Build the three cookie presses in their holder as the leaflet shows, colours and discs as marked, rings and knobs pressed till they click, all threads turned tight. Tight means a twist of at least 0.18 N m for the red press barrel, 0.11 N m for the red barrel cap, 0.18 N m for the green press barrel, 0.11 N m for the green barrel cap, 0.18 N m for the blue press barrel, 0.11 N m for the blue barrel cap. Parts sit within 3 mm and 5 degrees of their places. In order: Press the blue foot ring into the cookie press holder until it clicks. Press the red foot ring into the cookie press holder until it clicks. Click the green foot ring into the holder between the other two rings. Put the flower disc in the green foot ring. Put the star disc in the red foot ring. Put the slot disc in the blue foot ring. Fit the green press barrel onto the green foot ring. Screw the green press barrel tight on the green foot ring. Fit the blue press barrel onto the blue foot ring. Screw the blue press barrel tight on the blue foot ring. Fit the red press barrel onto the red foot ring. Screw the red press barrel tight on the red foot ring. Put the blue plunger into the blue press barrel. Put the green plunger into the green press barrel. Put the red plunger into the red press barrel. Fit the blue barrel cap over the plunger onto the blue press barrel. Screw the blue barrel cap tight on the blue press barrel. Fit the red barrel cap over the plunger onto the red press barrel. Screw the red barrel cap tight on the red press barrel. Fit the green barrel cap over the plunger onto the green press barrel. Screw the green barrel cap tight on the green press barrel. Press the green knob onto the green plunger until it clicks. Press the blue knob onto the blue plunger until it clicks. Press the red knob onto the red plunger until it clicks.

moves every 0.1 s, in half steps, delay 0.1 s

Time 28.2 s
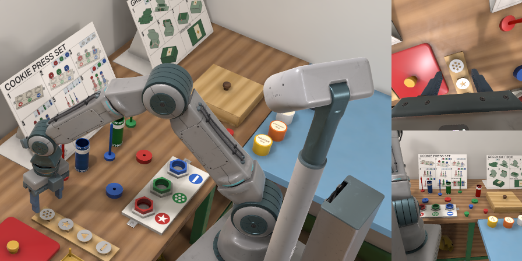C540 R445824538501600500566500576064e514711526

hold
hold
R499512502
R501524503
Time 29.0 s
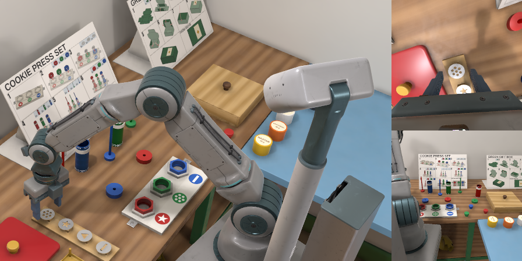C540 R445834538500600500566500575056e509716527

hold
R502504501
hold
R500500500500500500477
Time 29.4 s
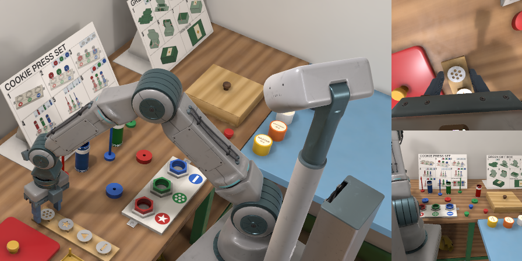C540 R446836538500600500566500575056e508716528

R500500500
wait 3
R500500500500500500493
hold
hold
R500490500
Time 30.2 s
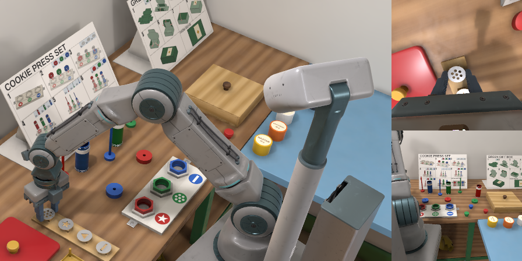C540 R445836538500600500566500575038e508716528

R504480502
R521462507
R542448513
R569440527
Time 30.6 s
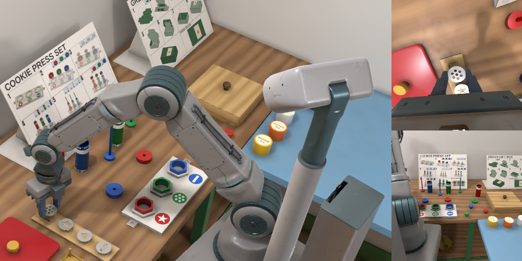C540 R448831539500600500566500575038e511714527

R590444540
R601452554
R607460560
R612472563499498497500
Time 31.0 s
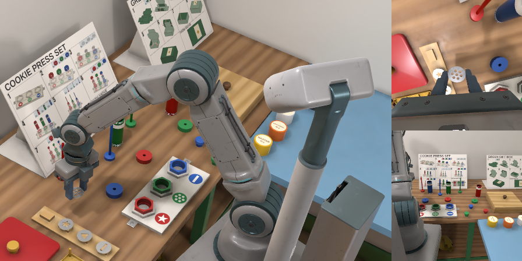C540 R469819549499600500566501575038e530700530

R614482563
R614494563
R615502562
R616514560
